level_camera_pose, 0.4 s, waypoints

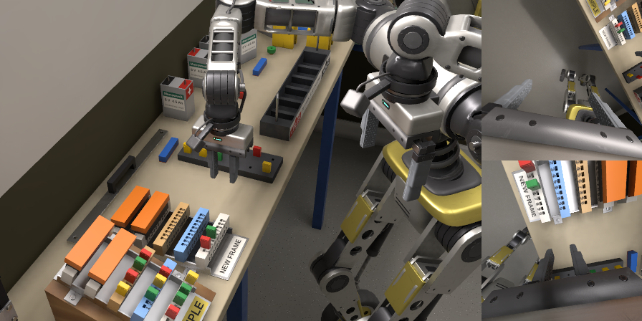R -38 767 879, 0 100 0, -93 0 36, 32. L 206 514 608, 0 100 0, -32 0 95, 110. Base. Camera 1735, 0 64 77, 100 0 0
R491692470500600500407500536032 L551628402500600500468500595110 B500500500

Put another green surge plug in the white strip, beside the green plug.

R498695510501600500407501536032
